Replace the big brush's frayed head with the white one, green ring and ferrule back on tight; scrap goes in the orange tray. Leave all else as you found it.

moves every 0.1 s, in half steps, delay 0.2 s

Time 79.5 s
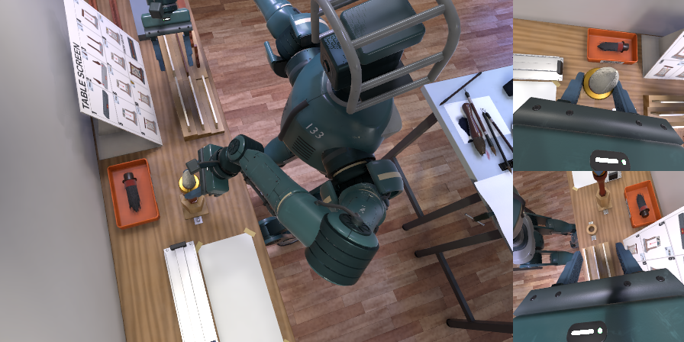C568 R466679390517579441404500472061e502662477 L476703319439579498497500600051e541620267

L500502504500560500500
L501502503500558500500e514558445
L502502501500558500500
L502502501501558498500
L502502501500558500500
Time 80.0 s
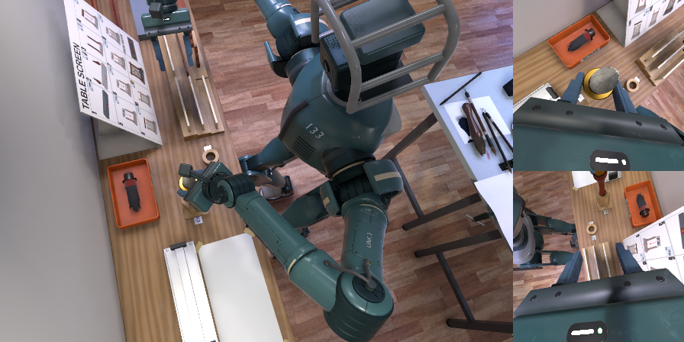C568 R466679390517579441404500472061e502662477 L476703320450579536558500581051e550633248

L502502501500560500500
L502504501498570499500
L502504501497578501500
L504504500497590501500
L505504498497602501500e421530541
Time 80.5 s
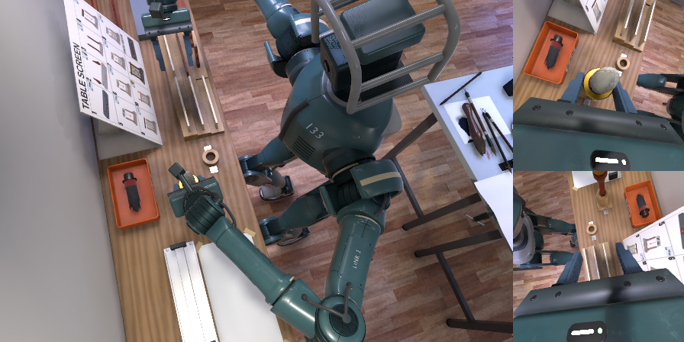C568 R467679390517579441404500472061e502662477 L477703321485579560597499525051e543655240

L505504498499608502500
L505504498499608502500
L503504497499598502500
L503504497497584501500e437504574
L501504498497562501500
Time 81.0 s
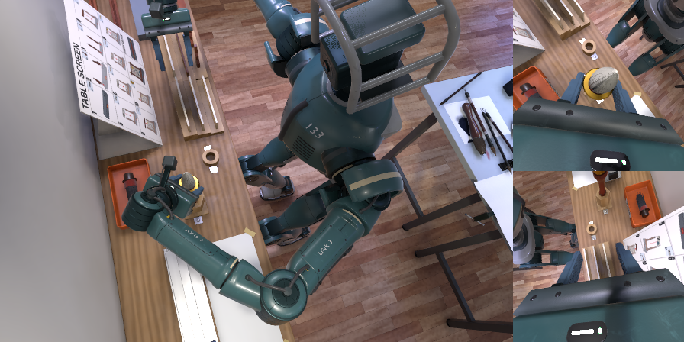C568 R466679390517579441404500472061e502662477 L478703320537578550580500440051e525661251

L501504498499542502517
L501504498499524502500
hold
hold
hold
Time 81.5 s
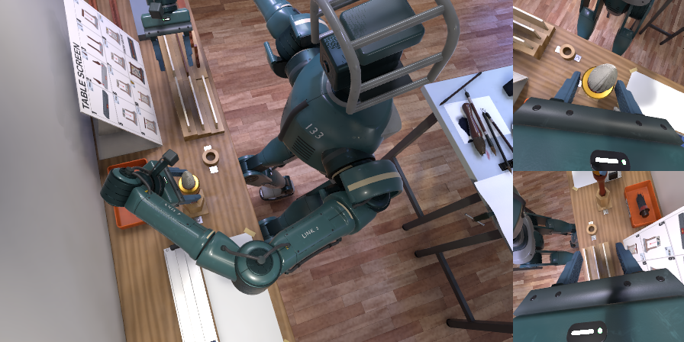C568 R466679390517579441404500472061e502662477 L479704320554578530548501412068e514662265

hold
L499500502500488500500
L499500502500474500500
L499500502500454500500e530494458
L497500503500434500500
L497500503500414500500
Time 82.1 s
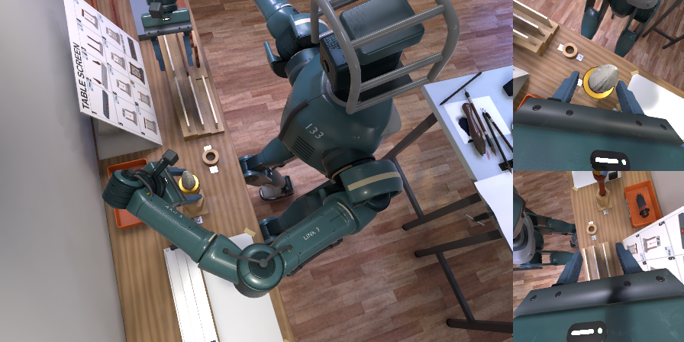C568 R466679390517579441404500472061e502662477 L479704320551579535556500417068e516662262

L495500502500400500500e583484424
L494498500500392500500
L494498500502392501500
L496498500501404503500e574460467
L496498500502416501500
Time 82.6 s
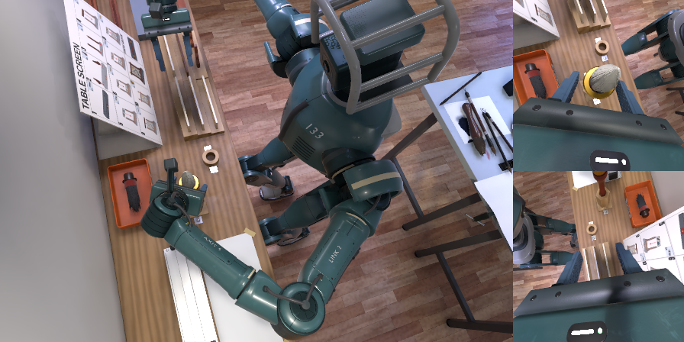C568 R466679390517579441404500472061e502662477 L477704320509579560599500487068e535658244

L496498500502422501500
L496498500502432501500e527430520
L497498501503440499500e517414537
L498500499501444498500
L499500497501444498500e503424555
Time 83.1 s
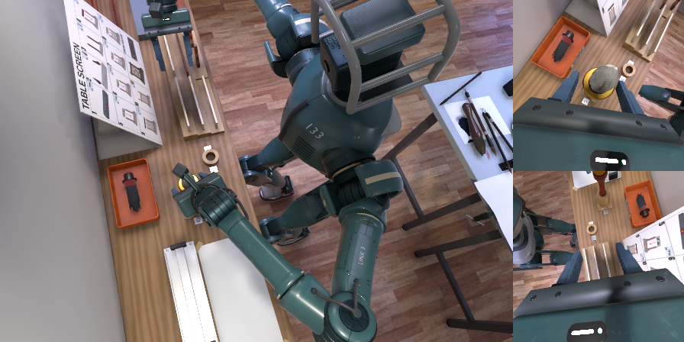C568 R467679390517579441404500472061e502662477 L476704320461579548579501562068e549644241

L497500497500444500500e492456540
L497500497500444500500e476492521
L497500497500442500500e462510513
L498500495500434500500e447516519
L498500495503414499500
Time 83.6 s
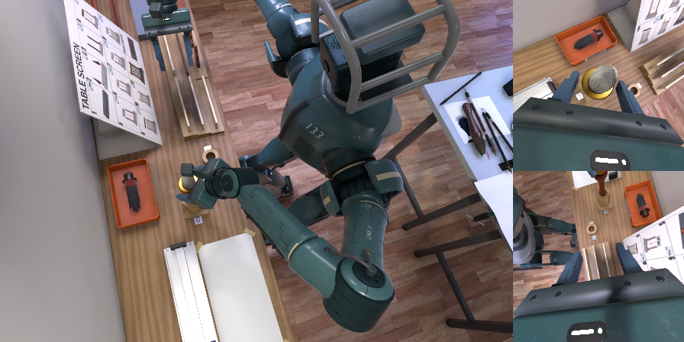C568 R466679390517579441404500472061e502662477 L476704320442579519531501595068e546630253

L500500496503396499500
L502500496500390500500
L502500494500388500500
L505500493500388500500
L507500494500390500500e455508594
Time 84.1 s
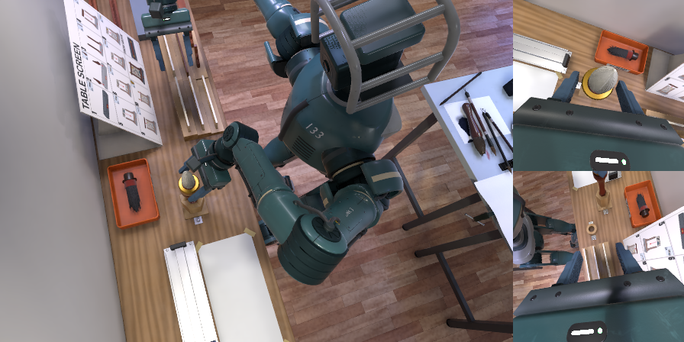C568 R466679390517579441404500472061e502662477 L476704318446579471454501589068e531626271

L506500496500390500500e466510588
L505500498500390500500
L506502500500392500500
L506502500499400502500
L504500502499414502500
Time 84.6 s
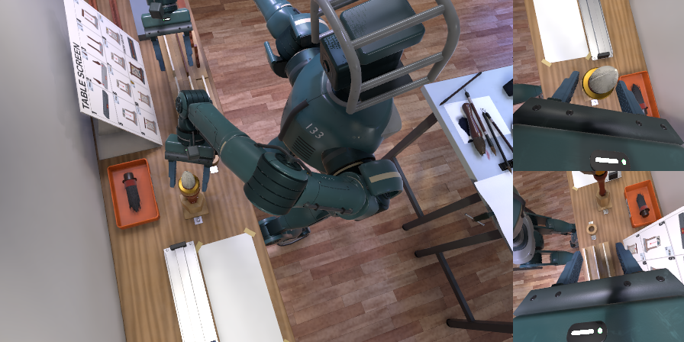C568 R467679390517579441404500472061e502662477 L477704317499579438400501502068e518629296

L502500501500432500500
L502500501500454500500e492512503
L500500500500472500460e500498511
L500500500500488500460
L500500500500498500460
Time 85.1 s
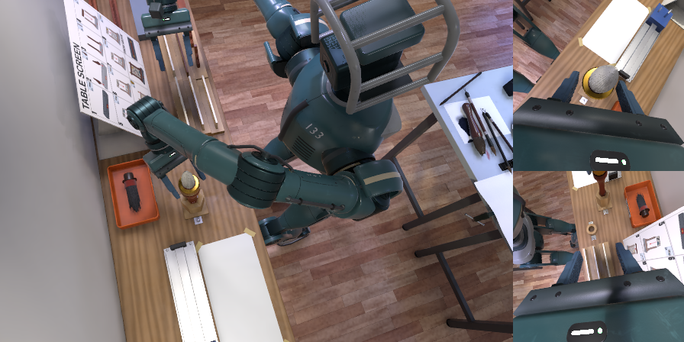C568 R466679390517579441404500472061e502662477 L478704318542578455427500432068e513637300

L500500500500500500460
L500500500500500500490
L500500500500502500490
L500500500500502500490
hold
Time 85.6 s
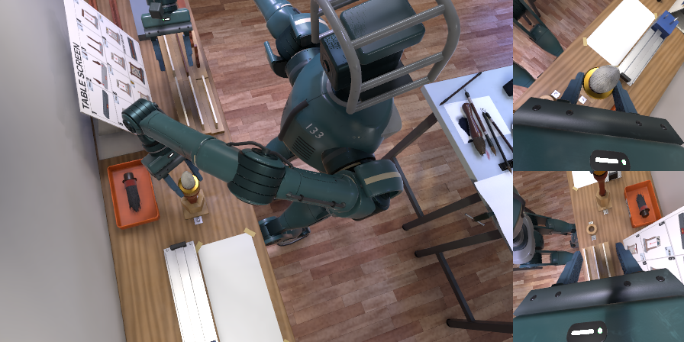C568 R466679390517579441404500472061e502662477 L478704318544578456429500429052e513637301

hold
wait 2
L498500499500510500500
L498500499500526500500
L498500499502546501500
L496500498502566501500
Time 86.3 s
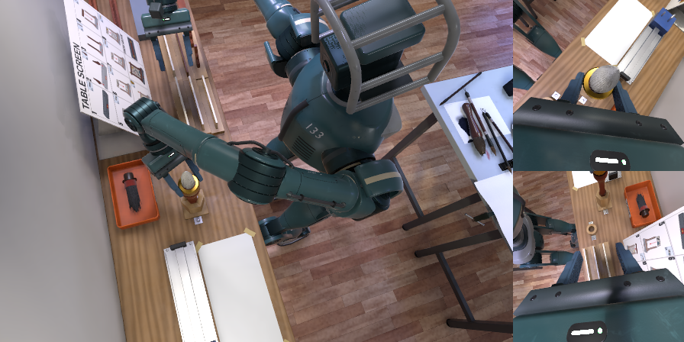C568 R466679390517579441404500472061e502662477 L478704318539578452422500437051e513636301

L494500498500586500500
L494500500500600500500
L494500500500606500500
L493500501500608500500
L492500503500610500500
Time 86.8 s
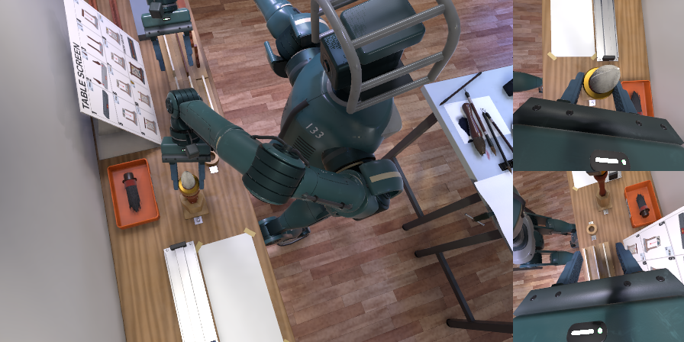C568 R467679390517579441404500472061e502662477 L477704317497578438400500506051e519628299

L494500504500610500500e550480415
L493500506500608500500
L495500507500608500500
L497500507500604500500e558532379
L500500506500600500500e562542389
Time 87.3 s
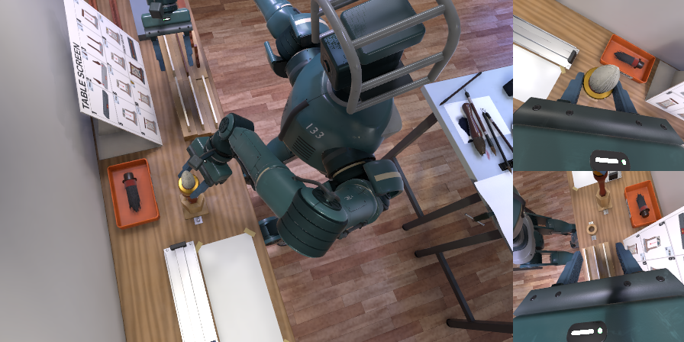C568 R467679390517579441404500472061e502662477 L476704318445579473457501590051e532622277

L500500506500588500500
L500500504500572500500
L500500504500564500500
L500500504500562500500
L501500503500562500500
